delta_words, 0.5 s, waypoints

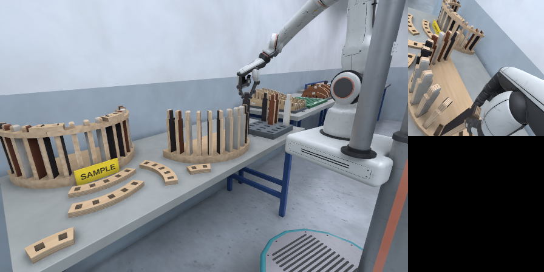R 227 153 1150, -1 100 0, -99 -1 16, 7, tips 22 47 175, 22 86 177, 10 64 89, -14 61 80, -31 59 72. Base. Camera 402, -1 31 95, 100 2 0

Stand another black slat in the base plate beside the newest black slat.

R left 2 down 19 near 15 cw 1 tipleft 1 close 7t502524491i504476491m500499501r500500500l501500500 B500500500
